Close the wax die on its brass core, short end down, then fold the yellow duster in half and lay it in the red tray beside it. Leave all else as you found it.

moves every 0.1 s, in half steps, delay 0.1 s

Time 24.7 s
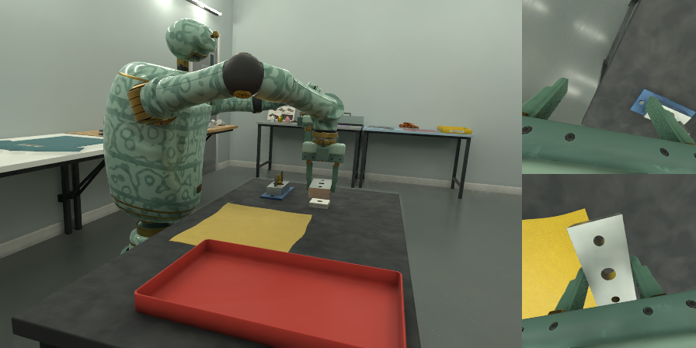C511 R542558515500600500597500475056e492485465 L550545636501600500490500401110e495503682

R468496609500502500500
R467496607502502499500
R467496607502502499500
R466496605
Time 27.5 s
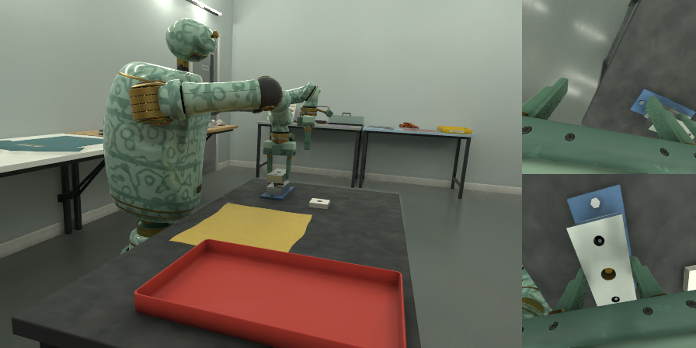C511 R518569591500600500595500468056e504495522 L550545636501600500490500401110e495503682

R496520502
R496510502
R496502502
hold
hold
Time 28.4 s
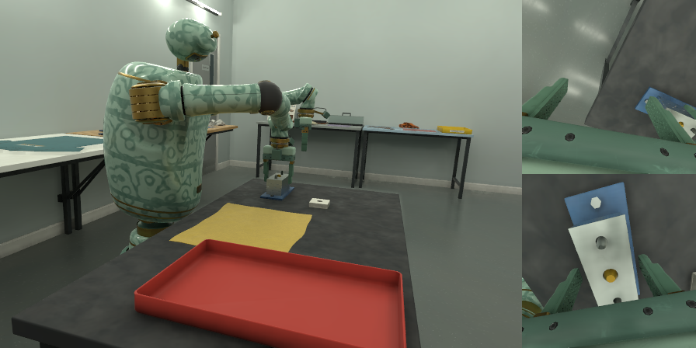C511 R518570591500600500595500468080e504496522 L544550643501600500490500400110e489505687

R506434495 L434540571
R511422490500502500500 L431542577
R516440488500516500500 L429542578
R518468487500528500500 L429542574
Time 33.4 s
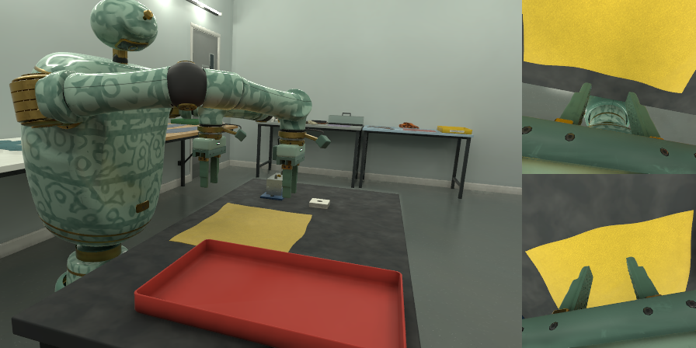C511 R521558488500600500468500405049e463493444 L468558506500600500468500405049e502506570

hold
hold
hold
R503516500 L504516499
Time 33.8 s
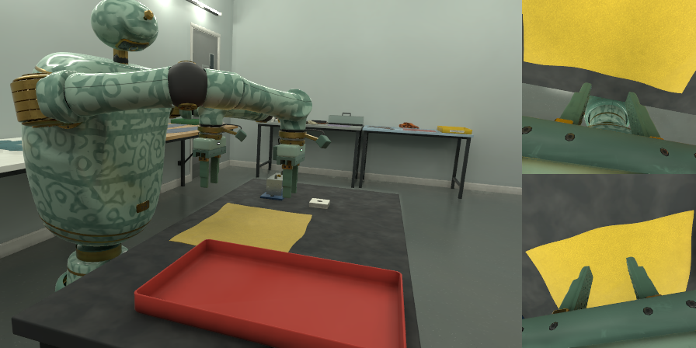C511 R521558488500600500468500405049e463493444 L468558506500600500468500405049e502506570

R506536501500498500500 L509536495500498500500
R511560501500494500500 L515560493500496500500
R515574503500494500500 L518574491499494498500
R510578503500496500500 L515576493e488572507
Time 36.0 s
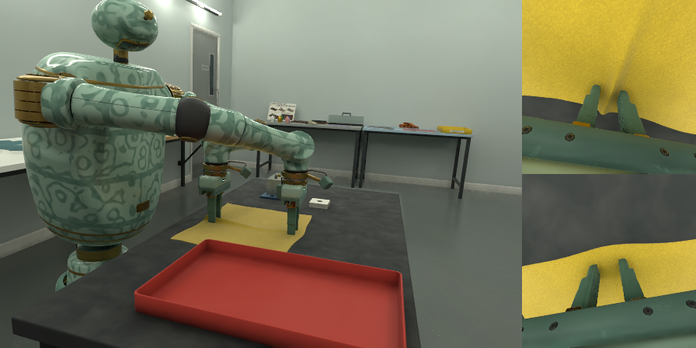C511 R524583489501600501471501404021e464510451 L472583504500600500471500404023e498527572

R500506493498500501490 L500508500500500500490
R500506493497500500491 L500508500500498500492
R499506496497500500494 L498508501500498500493
R499506496498500501494
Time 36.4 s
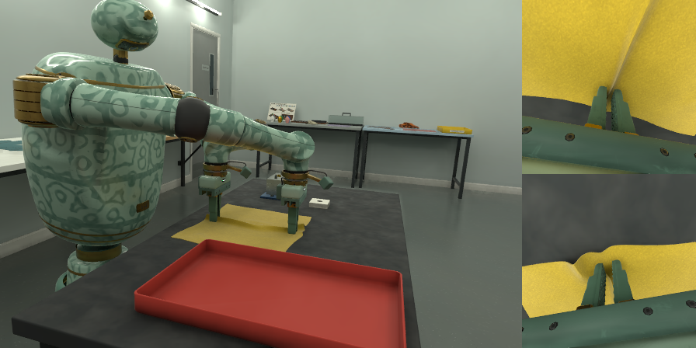C511 R524583489501600501471501404005e464510451 L472583504500600500471500404006e498527572

hold
hold
R500504497 L498504501
R500498497 L498498501
R500488497 L497488500501500502495
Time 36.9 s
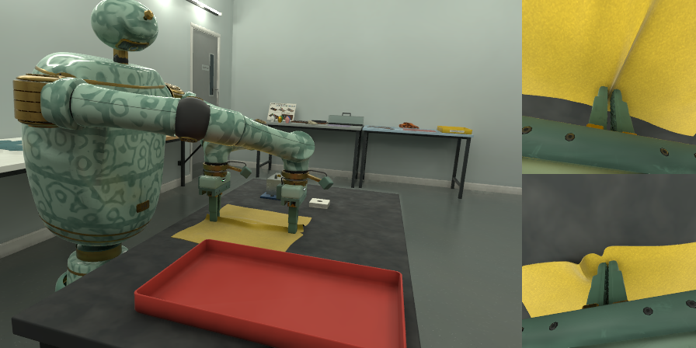C511 R524583489500600501472501404002e464510451 L472583504500600500471500404005e498527572

R500476497 L497476500
R497462500 L500464500
R497460500 L500462500
R500474500 L500474500
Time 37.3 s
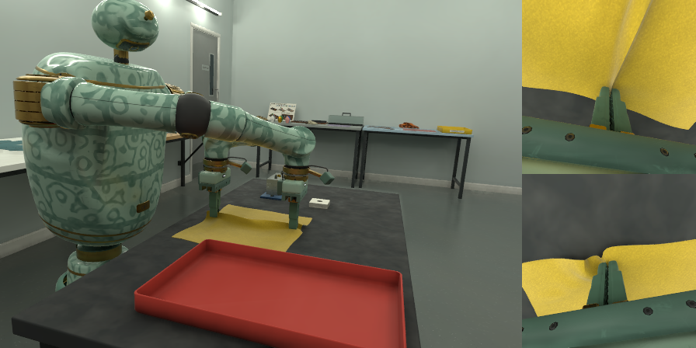C511 R524578488500600500472500404002e465505449 L472577504500600500471500404002e500521571

R498490501
R498498501
hold
hold
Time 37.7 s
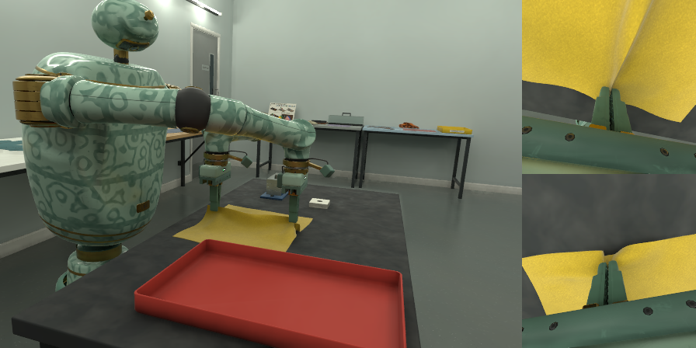C511 R524575488500600500472500404002e465505449 L472575504500600500471500404002e500520571

hold
R499500498
L499500498
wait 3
R498482501 L498480501e502492499
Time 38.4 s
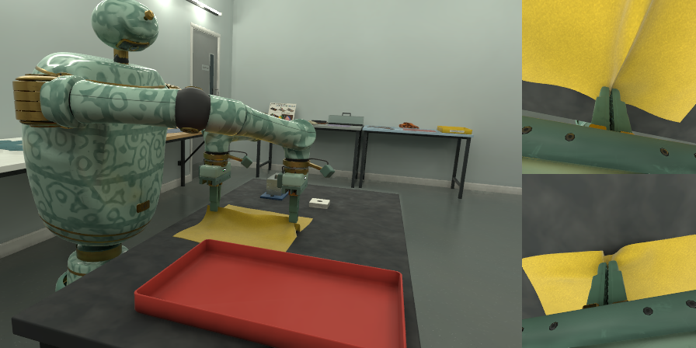C511 R524575488500600500472500404002e465505449 L472575504500600500471500404002e500520570

R498458501500502500500 L500458500
R500430500 L500432500
R499414498 L500416500
R500404497 L502406499e506424495
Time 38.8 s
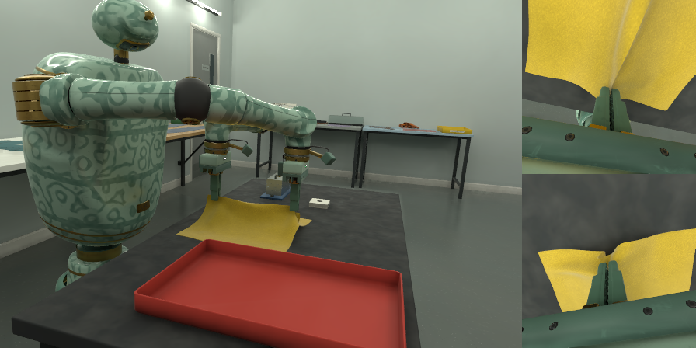C511 R524563488500600500471500404002e464497448 L472563504500600500471500404002e502510570

R506404495499500498500 L508406494e502428496
R519420488496500491500 L520422487500502500500e500442497
R531438481494502482500 L532440483e498458494
R541460474491502475500 L540460480500502500500e500478493
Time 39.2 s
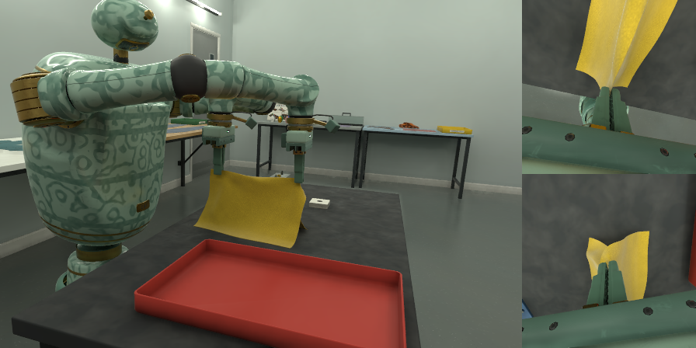C511 R528547486506600498471500404002e463488448 L476546502500600500471500404002e502498569

R547472469490502467500 L545474476500502500500
R550482467488504464500 L548484473500504500500
R553482464489504463500 L552488470
R552484465489502466500 L554490471500504497500
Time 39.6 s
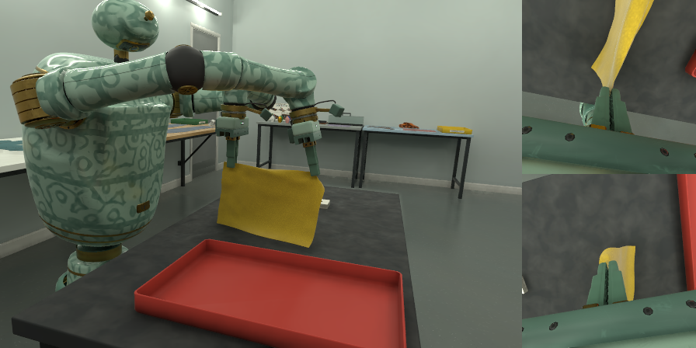C511 R538542479530595490468500405002e462485444 L486542496499600500469500405002e502496566

R547486469490502467500 L549492475
R536490478492500476500 L535494480499502498500e499508483
R523492485495500484500 L523496487
R511496491497500490500 L511500494500502500500
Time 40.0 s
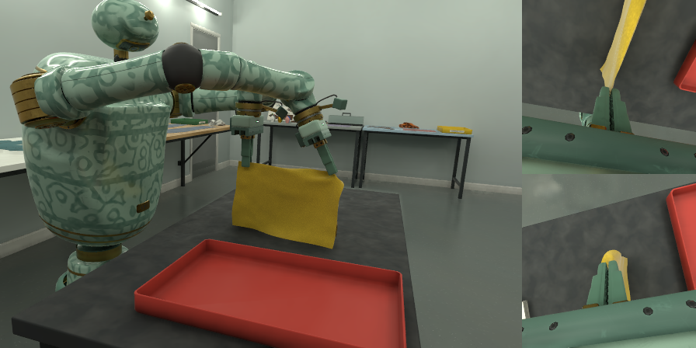C511 R547540474546587484467500406002e461484441 L495541492500600500467500405002e502497563

L503500498
hold
hold
hold
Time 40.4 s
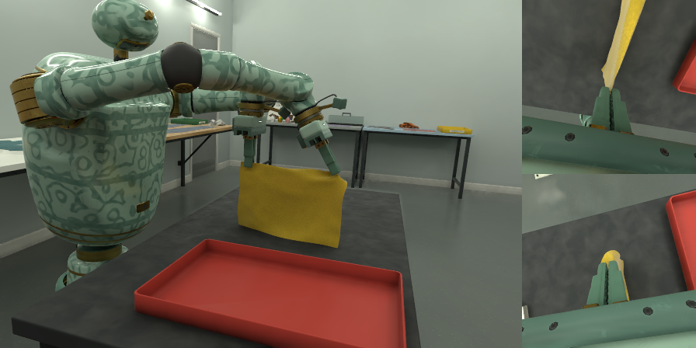C511 R547540474548586484467500406002e461484440 L495541492500600500467500406002e502497563

B501495500
B502484500
B504470500
B505457500
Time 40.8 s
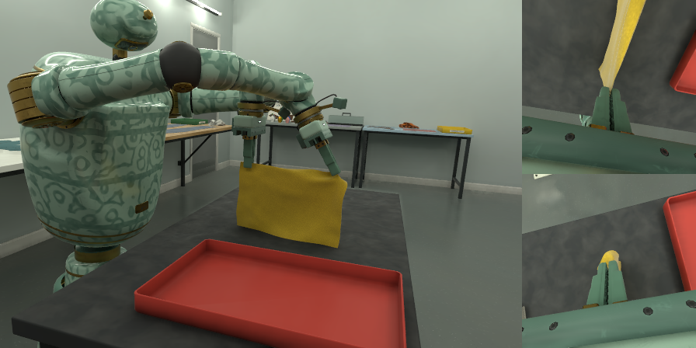C511 R546540468547586483467500406002e460484434 L494541486500600500467500406002e500497557

B507446500
B508440500
B508438500
B508439500
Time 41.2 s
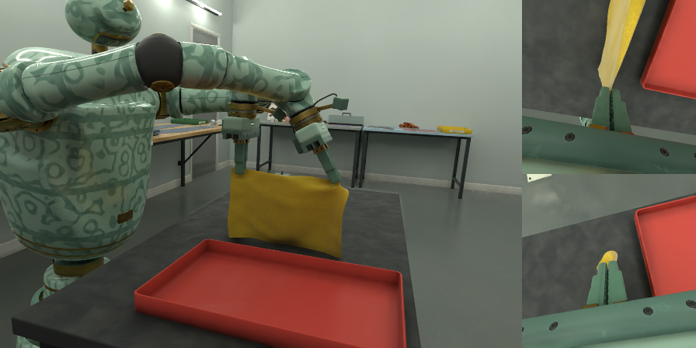C511 R541540444548586484467500406002e456484411 L489541462500600500467500406002e496497533

B507445500
B506454500
B505466500
B503481500
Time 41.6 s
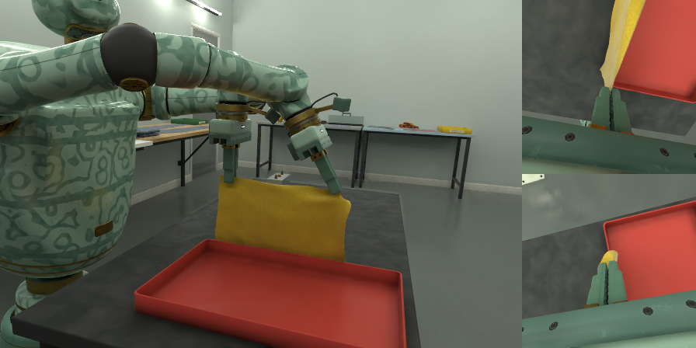C511 R538540424548586484467501406002e452484392 L486541442500600501467501406002e492497514

hold
hold
hold
hold
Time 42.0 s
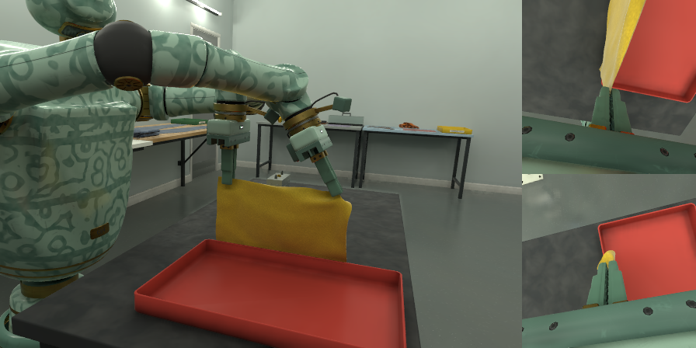C511 R537540423548586484467500405002e452484390 L486541442500600500467500406002e492497512

hold
hold
hold
hold
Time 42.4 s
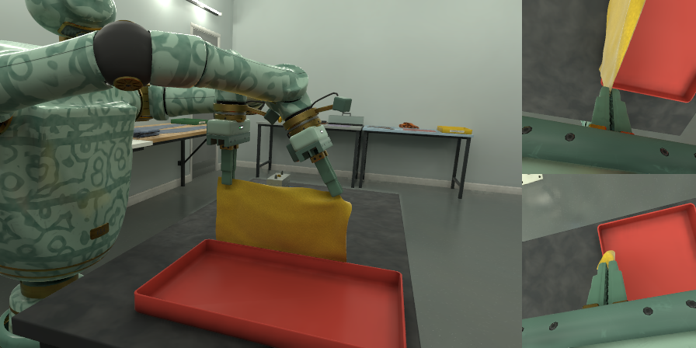C511 R537540423548586484467500406002e452484390 L486541441500600500467500406002e492497512

R498500497 L498500497
R496510488 L495510486
R493522475500498500500 L489522473500498500500
R490538457 L486538455
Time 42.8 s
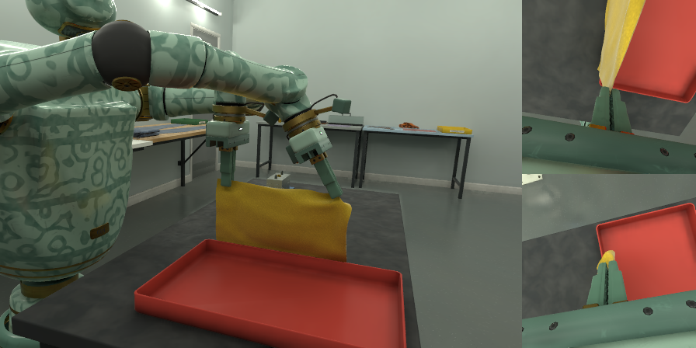C511 R537543420548586484468500405002e452485387 L484544438500600500467500405002e492499509

R486548445500498500500 L482550441499496498500
R483558438502498506500 L476558433
R478560436504498512500 L475558431e484550434
R477562434505500516500 L476560433
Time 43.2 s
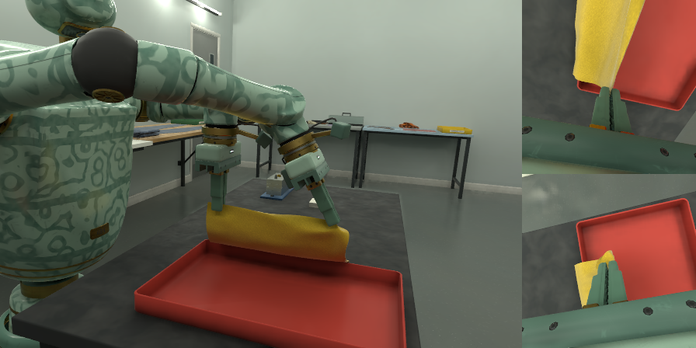C511 R534553409544588486469500405002e450490377 L481554426500600501469501405002e490506497

R474562434505500516500 L476562433
R474562434505500516500 L476562433
R474562434506500518500 L474562434
R476560435506500518500 L476560435
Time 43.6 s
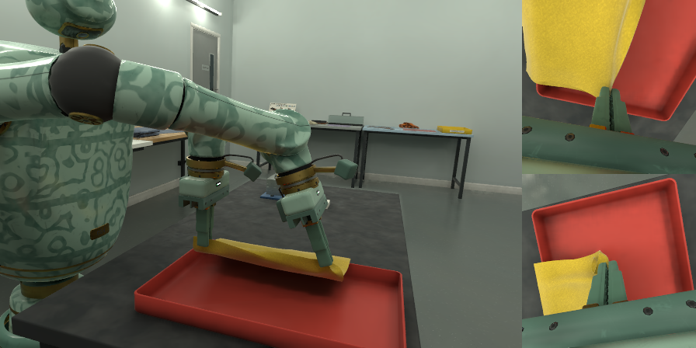C511 R529567395533594489469500405002e447497368 L476567412500600501469501405002e484515483

R477556440505500516500 L478556439
R481546452501500512500 L482546451
R485534464500500507500 L485536461
R488526471 L490526470
